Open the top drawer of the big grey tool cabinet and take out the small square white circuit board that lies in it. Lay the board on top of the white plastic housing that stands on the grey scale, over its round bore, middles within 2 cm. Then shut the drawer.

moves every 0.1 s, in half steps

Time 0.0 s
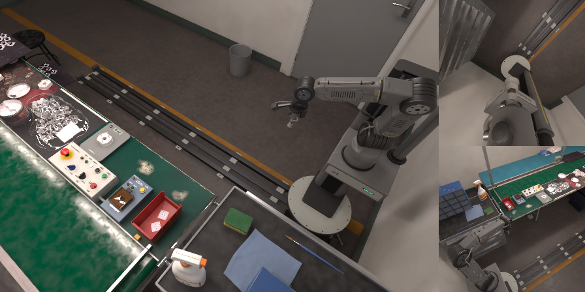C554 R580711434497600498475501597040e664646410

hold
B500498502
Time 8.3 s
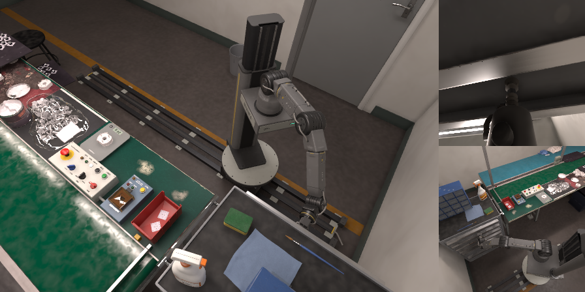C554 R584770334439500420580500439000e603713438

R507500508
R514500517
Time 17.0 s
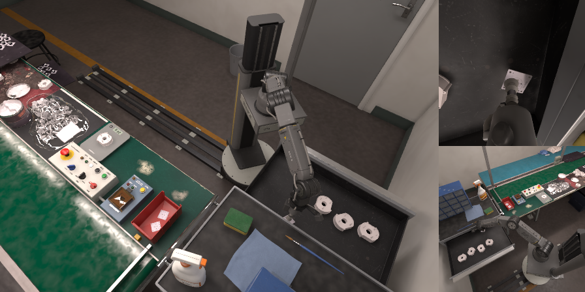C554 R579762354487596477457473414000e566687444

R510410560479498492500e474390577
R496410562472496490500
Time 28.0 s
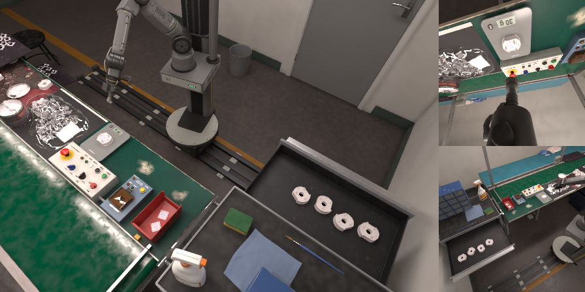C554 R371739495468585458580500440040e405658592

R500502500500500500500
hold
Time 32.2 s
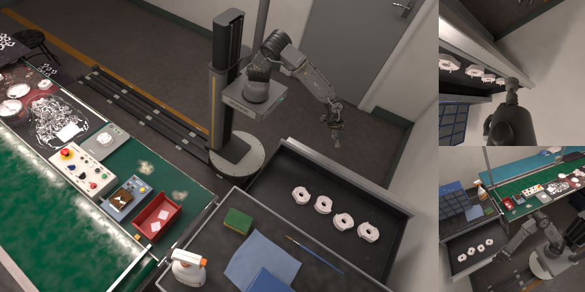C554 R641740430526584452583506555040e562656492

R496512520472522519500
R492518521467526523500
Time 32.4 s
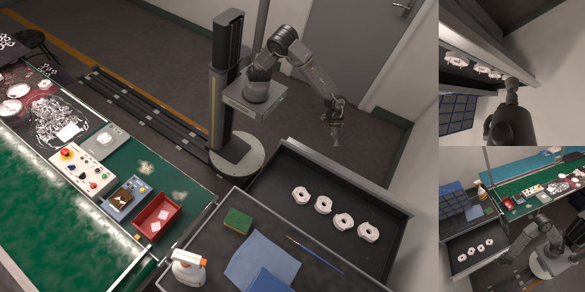C554 R640742432515579441587518546040e569654497

R493522523464528524500
R493526523462530525500e563522486
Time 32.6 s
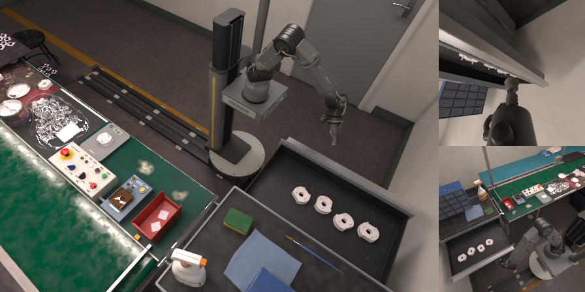C554 R639744434501571430589532533040e576654498

R494530521460532525500
R494538521460532527500
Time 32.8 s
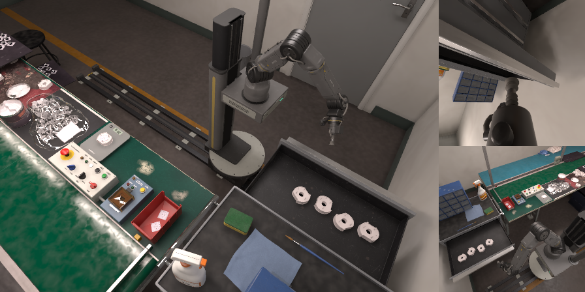C554 R639748437486559421588544517040e583657496

R493544519460530527500
R491548518462530527500
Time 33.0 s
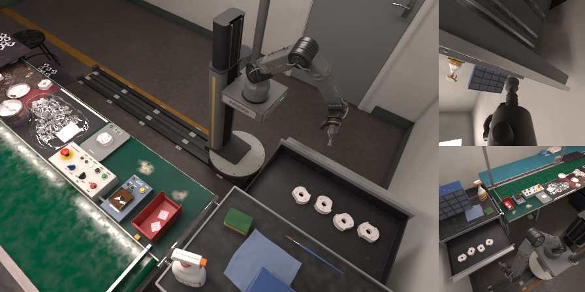C554 R638753439471545415584554500040e592664492

R490554516462530527500
R491558511460530527500
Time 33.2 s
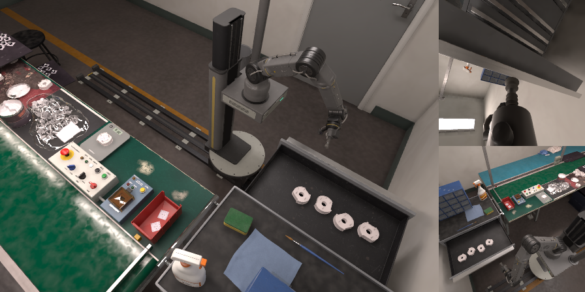C554 R637759440458529414578561482040e602673489

R485562507460530527500
R475560495464530524500e578600501
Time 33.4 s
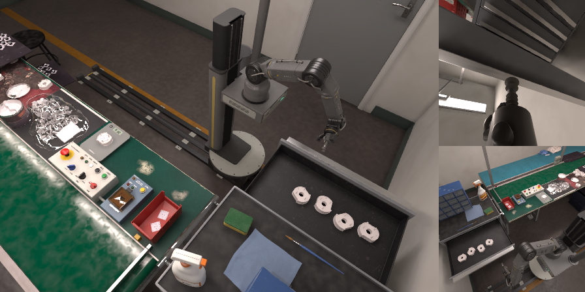C554 R635766440446512417568564465040e612684487

R459542465474520517500e551564509
R447522437487510511500e513530496
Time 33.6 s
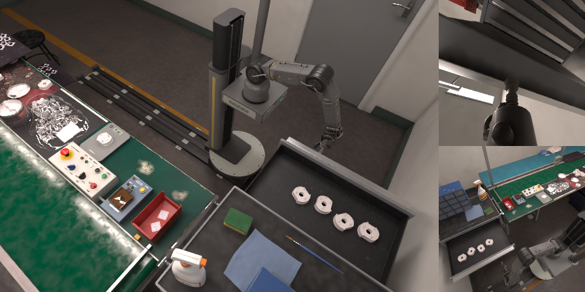C554 R630770435440501420562564455040e618692488

R445510431
R452504440
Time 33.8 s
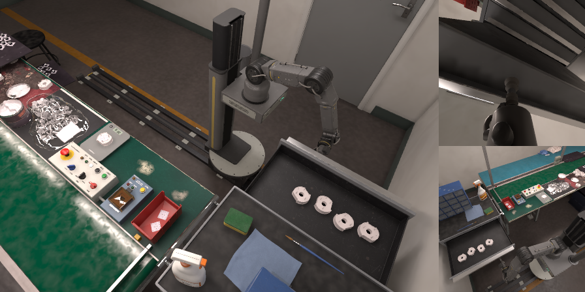C554 R624770428439500420561564454040e617694486

R462500451
R465500456
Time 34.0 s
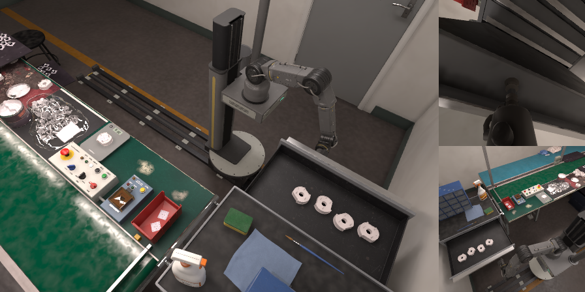C554 R620770423440500420561565454040e615694484

R463500451
R453500437e473504473
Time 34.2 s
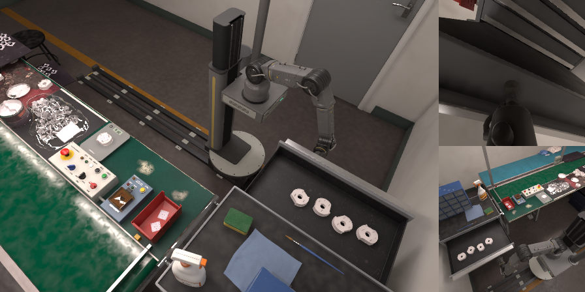C554 R618770420440500420561565454040e613694483

R445500425e467506468
R442500424e468506470
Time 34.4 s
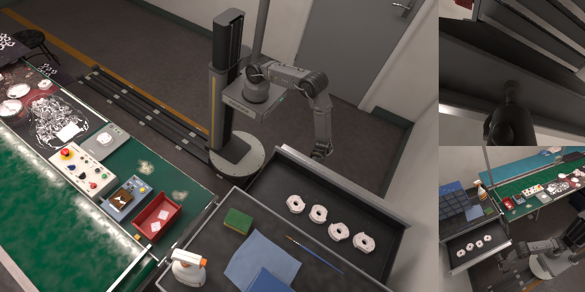C554 R610770410440500420561565454040e610694480

R440500423e468510472
R438500423e468512472
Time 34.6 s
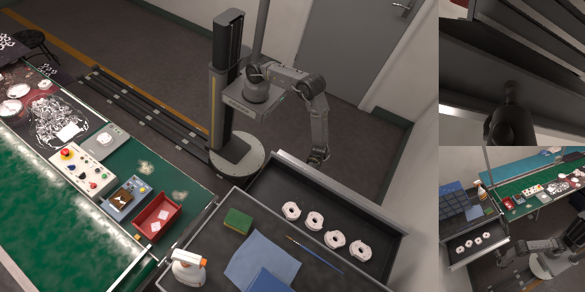C554 R604771401440500420561565454040e606695477

R438500423e466514471
R437500421
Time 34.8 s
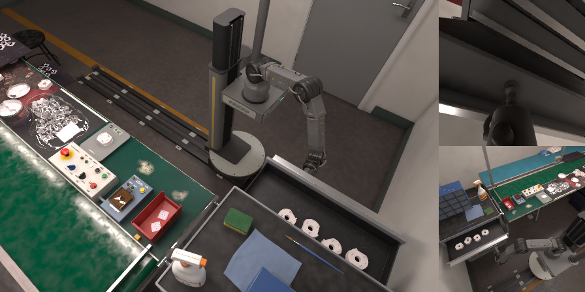C554 R598771393439500420561565454040e603697474

R437498421
R440498423
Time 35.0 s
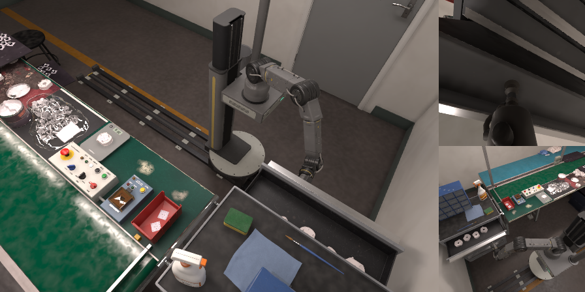C554 R593771387439500420561565454040e600699471

R440500423
R440500423
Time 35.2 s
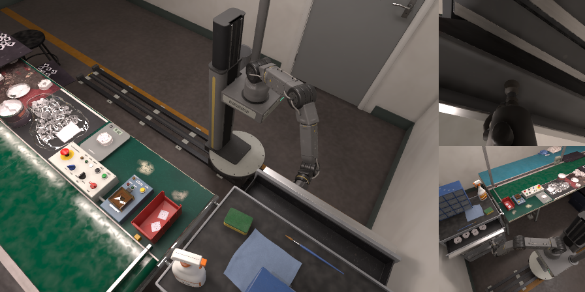C554 R585771377439500420561565454040e596702468

R440500423
R440500423
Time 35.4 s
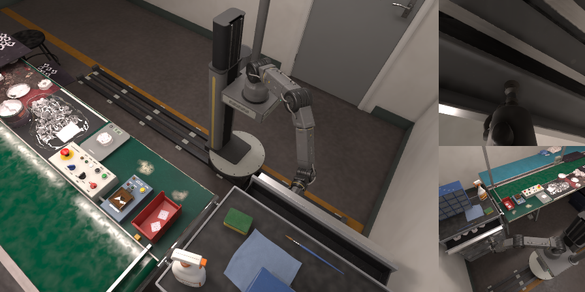C554 R579771369439500420561565454040e593706466

R437500421e454542475
R438498423
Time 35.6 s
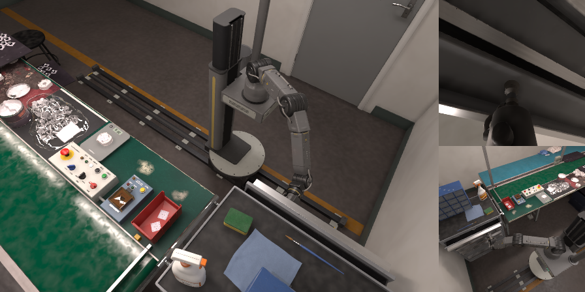C554 R574771362439500420561565454040e589710463

R445498433
R458498446
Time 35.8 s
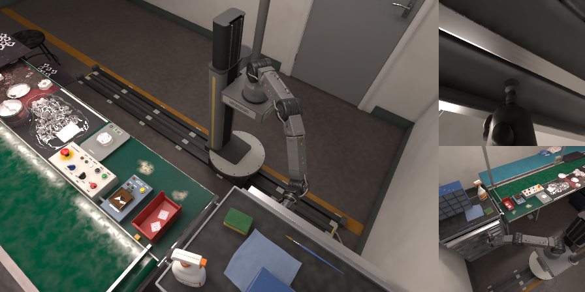C554 R567770353439500420561565454040e585716461

R468500458
R476500470
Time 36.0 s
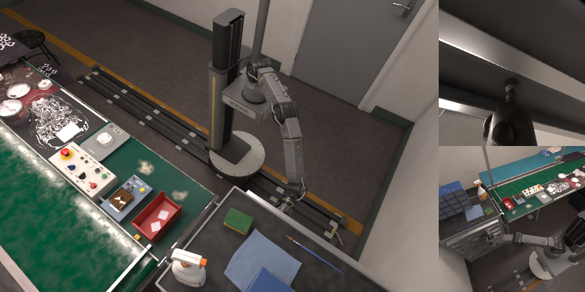C554 R564770349439500420561565454040e582720460

R484500482
R493500490
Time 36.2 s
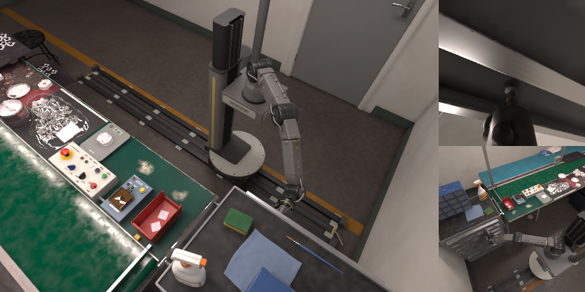C554 R563770348440500420561565454040e581722459

hold
hold
hold
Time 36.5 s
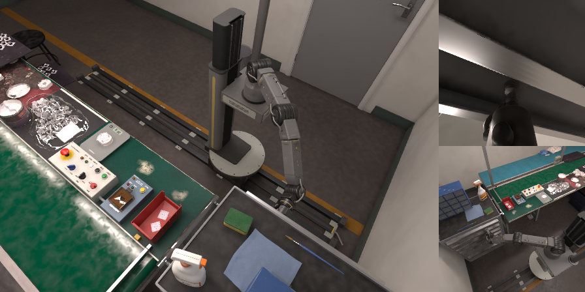C554 R563770348440500420561565454040e581722459

R515500520
R533500546
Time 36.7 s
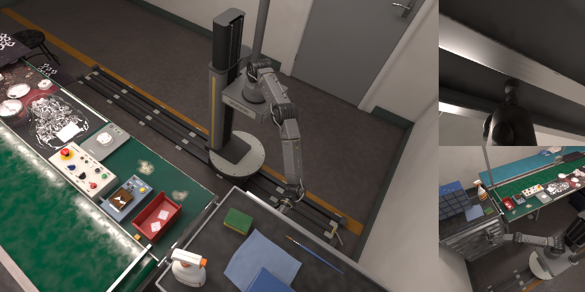C554 R564771350440500420561565454040e582720460

R550500566
R559500574e535444518
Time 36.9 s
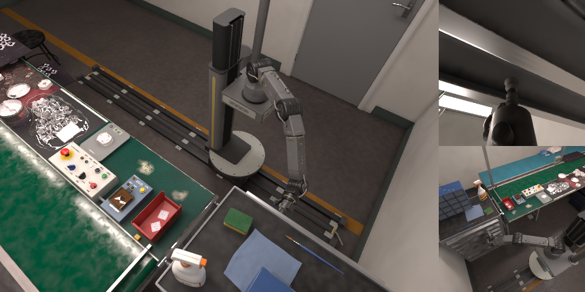C554 R569771356440500420561565454040e586714461

R559500574
R548500565
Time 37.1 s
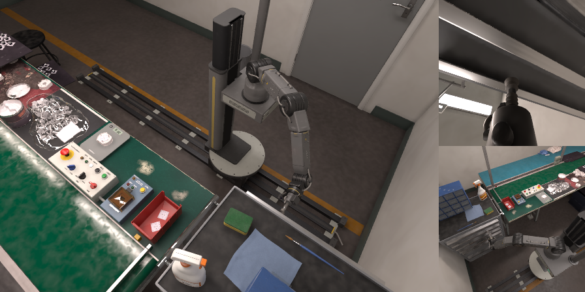C554 R576770364440500420561565454040e589708463

R529500539
hold
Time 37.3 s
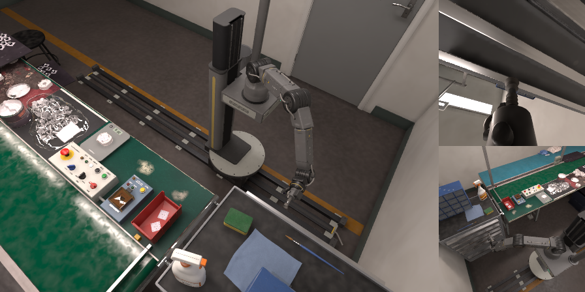C554 R579770369440500420561565454040e592706465

hold
hold
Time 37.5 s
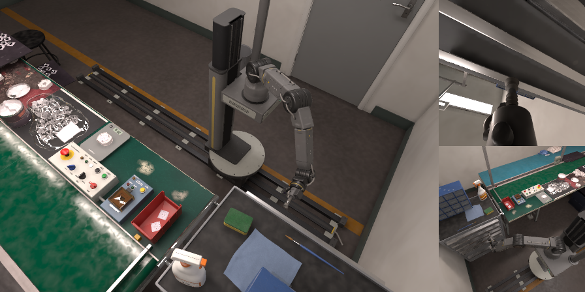C554 R579770369440500420561565454040e592706465

hold
hold
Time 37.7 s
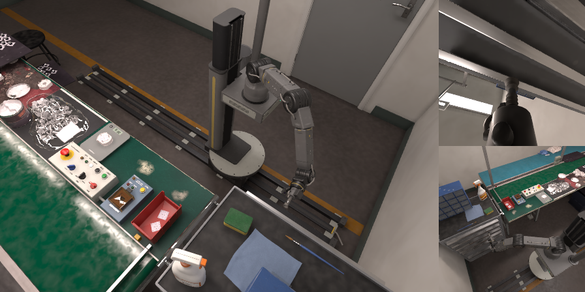C554 R579770369440500420561565454040e592706465

hold
hold
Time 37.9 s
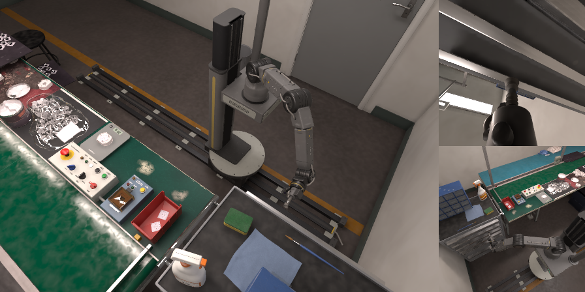C554 R579770369440500420561565454040e592706465

hold
hold
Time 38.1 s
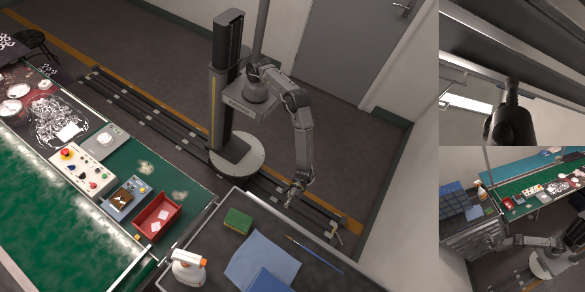C554 R579770369440500420561565454040e592706465

hold
hold
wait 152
done
